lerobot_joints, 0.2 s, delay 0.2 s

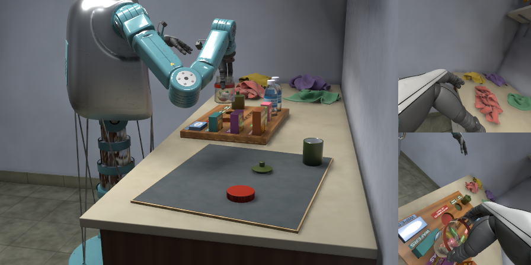R joints 29 47 -12 131 73 -89 -10, 386 -209 197, 0 0 -100, 52 85 0, 72, tips 15 0 125, 23 92 127, 6 80 126. L joints -25 46 38 138 33 -58 97, 429 430 246, 71 -41 -57, -50 -86 0, 96, tips 15 12 123, 21 -106 124, 4 -106 125. Torso joints 324. Base. Camera -186 -1720 484, 28 92 -28, 95 -30 -2
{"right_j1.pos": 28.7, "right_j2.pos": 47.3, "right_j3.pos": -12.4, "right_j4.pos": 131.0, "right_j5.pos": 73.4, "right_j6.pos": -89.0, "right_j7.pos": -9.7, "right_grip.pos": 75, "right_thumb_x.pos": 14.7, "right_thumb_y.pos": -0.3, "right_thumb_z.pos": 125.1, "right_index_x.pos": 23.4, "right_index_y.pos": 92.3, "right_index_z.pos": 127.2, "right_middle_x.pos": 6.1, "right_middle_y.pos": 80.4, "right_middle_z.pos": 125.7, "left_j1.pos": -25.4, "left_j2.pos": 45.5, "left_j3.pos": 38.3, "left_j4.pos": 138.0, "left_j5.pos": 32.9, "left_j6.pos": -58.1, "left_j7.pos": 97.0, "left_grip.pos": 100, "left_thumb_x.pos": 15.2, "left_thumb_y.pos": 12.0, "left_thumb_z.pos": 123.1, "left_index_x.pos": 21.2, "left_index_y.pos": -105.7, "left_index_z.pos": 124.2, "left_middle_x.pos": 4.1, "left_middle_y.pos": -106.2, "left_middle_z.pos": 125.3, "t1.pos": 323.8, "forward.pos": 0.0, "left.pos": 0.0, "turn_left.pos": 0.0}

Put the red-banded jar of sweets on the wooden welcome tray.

{"right_j1.pos": 31.7, "right_j2.pos": 43.2, "right_j3.pos": -18.2, "right_j4.pos": 129.4, "right_j5.pos": 68.5, "right_j6.pos": -89.0, "right_j7.pos": -8.0, "right_grip.pos": 59, "right_thumb_x.pos": 13.7, "right_thumb_y.pos": 11.1, "right_thumb_z.pos": 126.1, "right_index_x.pos": 23.5, "right_index_y.pos": 92.3, "right_index_z.pos": 127.2, "right_middle_x.pos": 6.1, "right_middle_y.pos": 69.0, "right_middle_z.pos": 123.4, "left_j1.pos": -25.4, "left_j2.pos": 45.5, "left_j3.pos": 38.2, "left_j4.pos": 137.9, "left_j5.pos": 32.8, "left_j6.pos": -58.1, "left_j7.pos": 97.0, "left_grip.pos": 100, "left_thumb_x.pos": 15.2, "left_thumb_y.pos": 12.0, "left_thumb_z.pos": 123.1, "left_index_x.pos": 21.2, "left_index_y.pos": -105.7, "left_index_z.pos": 124.2, "left_middle_x.pos": 4.1, "left_middle_y.pos": -106.2, "left_middle_z.pos": 125.3, "t1.pos": 323.8, "forward.pos": 0.2, "left.pos": 0.4, "turn_left.pos": 0.0}
